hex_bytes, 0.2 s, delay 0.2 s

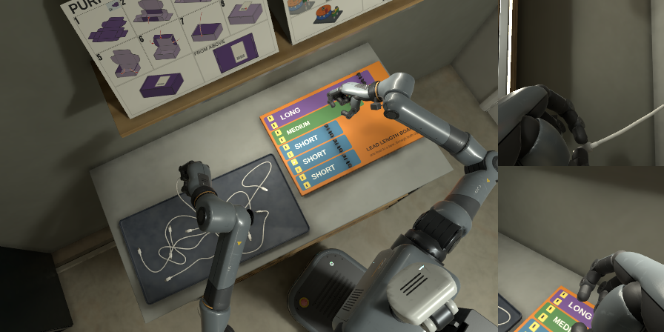R 229 1210 551, -38 87 -32, -65 0 76, 13, tips 17 26 108, 26 67 109, 6 44 75, -13 40 67. L -232 1047 280, -68 71 14, -15 6 -99, 0, tips 18 -35 108, 25 -56 110, 6 -45 63, -14 -43 56. Base. Camera 1508, -5 96 29, 100 5 0

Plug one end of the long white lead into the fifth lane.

800800800800800800DCE8008008008008008008008008008008008009B870D94C736ABF70CFFF800800800800800800800800800800800800800800800
